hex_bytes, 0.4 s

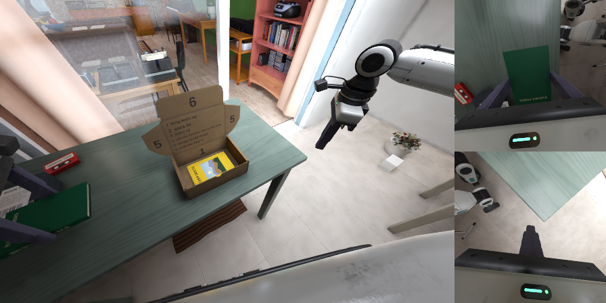R 314 368 354, 0 100 0, 39 0 92, 0. L -411 357 121, 0 100 -1, 53 -1 -85, 104. Base. Head -12 49. Camera 1299, 0 75 66, 100 0 0

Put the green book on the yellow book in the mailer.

800800800800800800FF9C8084B80A8117F6832460800800800800800
